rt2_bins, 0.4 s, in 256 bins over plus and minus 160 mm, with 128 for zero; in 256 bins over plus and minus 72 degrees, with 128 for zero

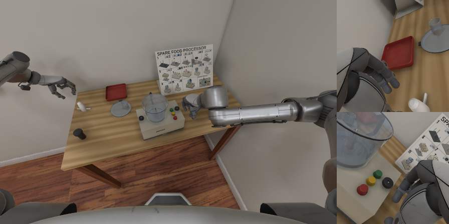R 542 -101 154, 0 0 -100, 88 48 0, 15, tips 16 29 122, 18 73 124, 7 47 80, -11 44 71. L 681 594 151, 0 -2 -100, -70 71 -2, 39, tips 14 -23 134, 25 -78 135, 7 -78 135, -11 -43 71. Base. Head 0 52. Camera 131 2 686, 62 0 -79, 0 -100 0

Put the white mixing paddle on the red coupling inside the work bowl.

0 128 128 128 128 128 128 219 128 128 128 128 128 128 128 128 128 128 128 128 131 140 108 128 128 133 160 128 128 128 128 128 128 128 128 128 128 128 128 128 128 128 128 128
